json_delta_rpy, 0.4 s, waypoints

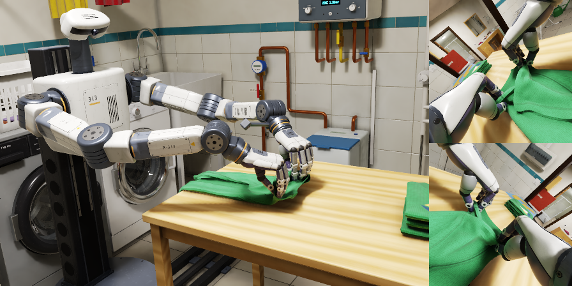R 818 -54 846, 22 14 -96, 82 51 27, 0, tips 16 38 124, 21 50 125, 3 46 125, -13 47 122, -28 49 110. L 817 60 846, 23 -14 -96, -82 51 -27, 0, tips 15 -34 123, 21 -49 125, 4 -48 125, -12 -47 122, -28 -49 109. Base. Camera 1324 -1048 1314, -55 78 -28, 83 56 -7

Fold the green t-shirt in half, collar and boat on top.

{"right": {"position": {"x": 28.7, "y": -0.2, "z": 4.6}, "rotation": {"roll": 6.0, "pitch": -9.2, "yaw": -3.7}, "thumb": {"thumb_x": 4.2, "thumb_y": 33.7, "thumb_z": -17.2}, "index": {"index_x": -3.2, "index_y": -21.9, "index_z": -11.2}, "middle": {"middle_x": 2.9, "middle_y": -8.7, "middle_z": -5.1}, "ring": {"ring_x": 0.0, "ring_y": 0.1, "ring_z": 0.1}, "little": {"little_x": 0.5, "little_y": 0.8, "little_z": -0.1}}, "left": {"position": {"x": 28.7, "y": 0.8, "z": 4.2}, "rotation": {"roll": -5.7, "pitch": -9.0, "yaw": 3.8}, "thumb": {"thumb_x": 5.0, "thumb_y": -35.0, "thumb_z": -16.0}, "index": {"index_x": -2.4, "index_y": 20.8, "index_z": -10.3}, "middle": {"middle_x": 0.5, "middle_y": 10.1, "middle_z": -5.6}, "ring": {"ring_x": 0.1, "ring_y": -0.4, "ring_z": -0.1}, "little": {"little_x": 0.1, "little_y": -0.3, "little_z": 0.0}}}
